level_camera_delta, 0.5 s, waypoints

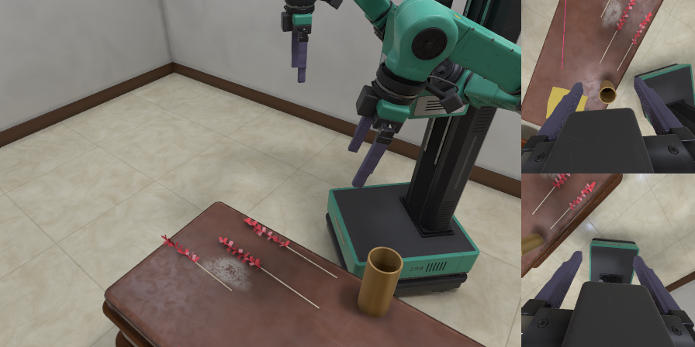R 81 369 870, 0 100 0, -10 0 100, 80. L 153 383 505, -23 97 10, 11 -7 99, 80. Camera 812, -2 62 78, 100 3 0

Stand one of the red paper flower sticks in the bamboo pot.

R500500500 L424626458500516509500
